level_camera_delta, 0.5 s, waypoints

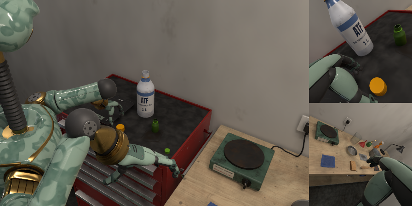R -20 466 374, 0 100 0, 98 0 21, 81, tips 12 -31 89, 18 110 90, 3 110 91. L -161 799 993, 19 98 -9, -47 0 -89, 62, tips 13 -2 105, 18 -76 105, 4 -77 105. Camera 867, 1 58 81, 100 -2 0

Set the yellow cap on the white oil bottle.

R500500500500500500500t500500500i500500500m500500500 L512541496500500500490t500496500i500507500m500504500
